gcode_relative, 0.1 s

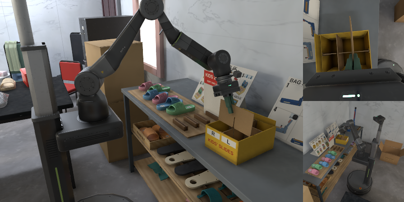R 582 -379 187, 5 -39 -92, -99 -12 0, 2. Base. Camera -128 -1173 621, 37 86 -35, 91 -40 -4

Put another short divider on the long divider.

G91 G1 X-0.2 Y0.7 Z-2.7 A-0.5 B-0.3 C0.0 S0.2
